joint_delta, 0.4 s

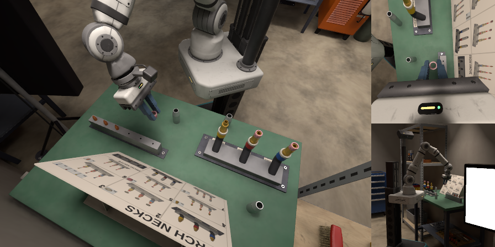R joints -37 21 112 28 54 -120, 375 342 188, -29 26 -92, 66 75 0, 19. Torso joints 515. Base. Camera 384 658 609, -18 -51 -84, -95 32 1

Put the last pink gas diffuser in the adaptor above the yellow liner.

R378436567529457593482 B500500500
